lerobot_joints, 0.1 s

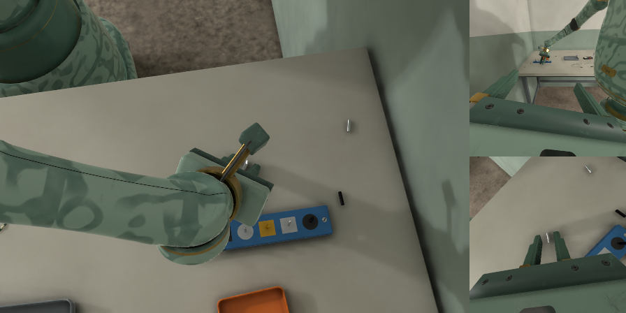R joints 6 69 -27 62 139 -62 -76, 376 -552 21, 37 42 -83, 74 -67 0, 24. L joints 9 32 -13 108 141 -90 117, 358 108 233, -7 -99 -8, -96 9 -26, 110. Torso joints 391. Camera 325 -744 658, 7 31 -95, 96 -27 -2
{"right_j1.pos": 6.3, "right_j2.pos": 68.9, "right_j3.pos": -27.0, "right_j4.pos": 61.8, "right_j5.pos": 139.2, "right_j6.pos": -61.6, "right_j7.pos": -75.7, "right_grip.pos": 22, "left_j1.pos": 9.5, "left_j2.pos": 31.7, "left_j3.pos": -12.5, "left_j4.pos": 108.4, "left_j5.pos": 140.8, "left_j6.pos": -89.8, "left_j7.pos": 117.1, "left_grip.pos": 100, "t1.pos": 391.5}

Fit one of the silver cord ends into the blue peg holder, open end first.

{"right_j1.pos": 7.3, "right_j2.pos": 67.6, "right_j3.pos": -27.5, "right_j4.pos": 60.4, "right_j5.pos": 138.5, "right_j6.pos": -61.7, "right_j7.pos": -76.2, "right_grip.pos": 22, "left_j1.pos": 9.5, "left_j2.pos": 31.7, "left_j3.pos": -12.6, "left_j4.pos": 108.4, "left_j5.pos": 140.8, "left_j6.pos": -89.8, "left_j7.pos": 117.1, "left_grip.pos": 100, "t1.pos": 391.5}
